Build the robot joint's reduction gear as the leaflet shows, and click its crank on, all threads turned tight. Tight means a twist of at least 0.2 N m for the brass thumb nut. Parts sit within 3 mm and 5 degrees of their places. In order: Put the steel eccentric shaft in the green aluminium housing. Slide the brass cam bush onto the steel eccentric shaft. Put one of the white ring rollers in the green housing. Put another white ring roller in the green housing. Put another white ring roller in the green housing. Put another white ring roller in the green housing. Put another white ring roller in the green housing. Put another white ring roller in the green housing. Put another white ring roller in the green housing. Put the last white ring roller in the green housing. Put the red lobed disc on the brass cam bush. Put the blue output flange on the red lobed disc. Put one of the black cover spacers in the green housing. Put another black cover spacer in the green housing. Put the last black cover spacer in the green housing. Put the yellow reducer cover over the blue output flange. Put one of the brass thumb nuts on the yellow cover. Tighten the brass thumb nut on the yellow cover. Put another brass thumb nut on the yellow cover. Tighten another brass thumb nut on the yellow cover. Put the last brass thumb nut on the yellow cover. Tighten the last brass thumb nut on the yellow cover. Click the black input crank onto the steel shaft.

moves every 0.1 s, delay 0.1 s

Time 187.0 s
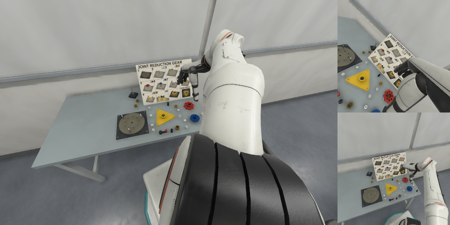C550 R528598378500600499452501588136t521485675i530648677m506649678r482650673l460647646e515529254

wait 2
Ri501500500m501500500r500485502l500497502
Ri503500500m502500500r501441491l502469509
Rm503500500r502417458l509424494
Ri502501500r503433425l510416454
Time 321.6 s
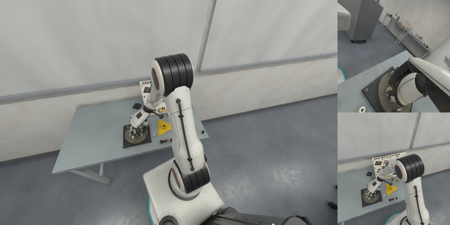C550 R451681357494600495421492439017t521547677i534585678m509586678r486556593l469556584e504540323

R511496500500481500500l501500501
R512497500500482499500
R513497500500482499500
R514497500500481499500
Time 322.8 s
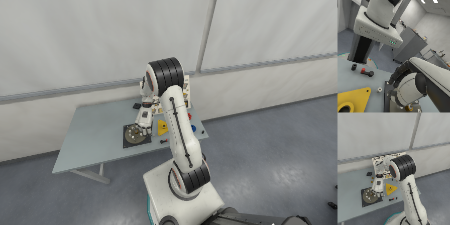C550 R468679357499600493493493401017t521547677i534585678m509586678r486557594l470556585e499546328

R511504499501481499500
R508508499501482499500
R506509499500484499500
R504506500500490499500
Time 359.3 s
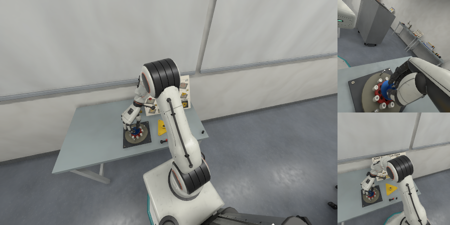C550 R438678362496600495432494427011t524551676i534584678m509582677r486561580l469559573e496546327

R501501499
R501498499
Rt497527490
hold
R501500500501499500500
R501502500500498500500
R501502499500495500500
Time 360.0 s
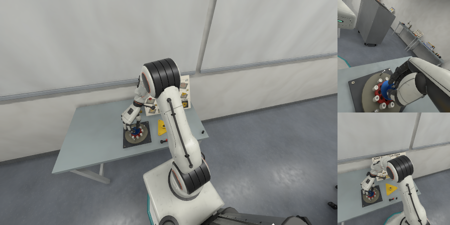C550 R439678362496600496433494426011t524551676i534584678m509582677r486561580l469559573e496546327

R501502499500493500500
R501502499500495500500
hold
R501502499500499499500t496527490m499489495
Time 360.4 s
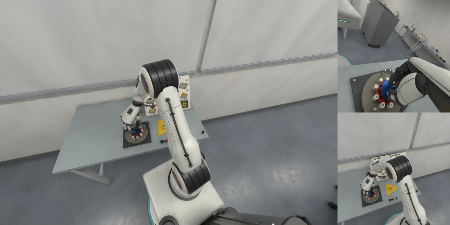C550 R439678362496600495438494422011t524551676i534584678m509582677r486561580l469559573e495547327

hold
hold
R501502499500495500500
R501502499500491500500
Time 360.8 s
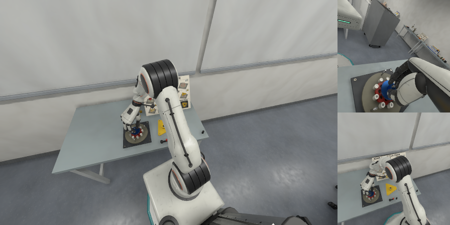C550 R439678362497600495439494421011t523551676i534584678m508582677r486561580l469559573e495547328

R501502499500493500500
hold
hold
R501500499t495526490
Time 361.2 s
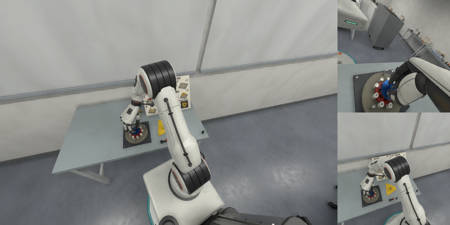C550 R439678362497600495445494416010t523551676i534584678m508582677r486561580l469559573e494548328

R501498499500500500500
R501498499500504500500
R501499499500509500500
R502499499500511500500
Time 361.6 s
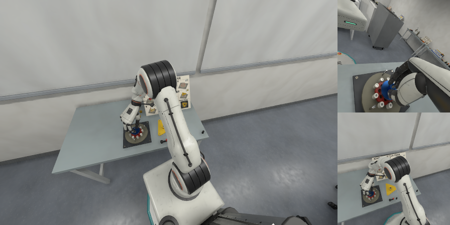C550 R439678362497600495443494418011t520551676i534583678m508583677r486561580l469559573e494548328

R501499499500511500500
R501501499501508501500t501526490m501486494
R501502500501505501500
R501502499500505500500
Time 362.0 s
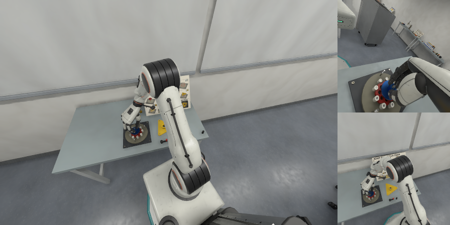C550 R439678362497600495432494427011t519551676i534583677m508583677r486561580l469559573e496545326

R502502499500507500500
R502502499500505500500
hold
Rt503526490
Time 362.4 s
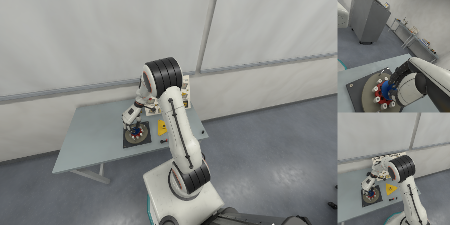C550 R439678362496600496426494433011t518551676i534583677m509584677r486561580l469559573e498544325

hold
R501502499500501499500
R501502499500505499500
R501502499500508500500
R501502499500506500500t504527491
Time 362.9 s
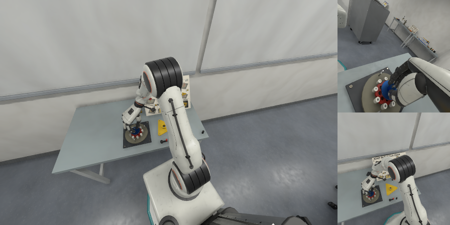C550 R439678362496600496424494435011t519551676i534582677m509584677r486561580l469559573e498544325

hold
R501502499
Rt505527490i497485495
R501502499500501500500
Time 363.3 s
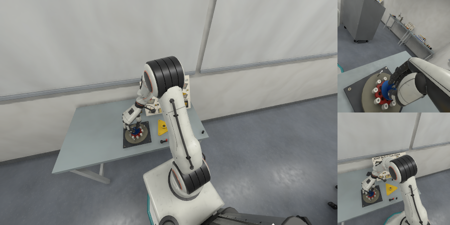C550 R439678362496600496421494439011t519551676i534583677m509584677r486561580l469559573e499543324

R501502499500505500500
R502502499500509500500
hold
R501502499500502500500
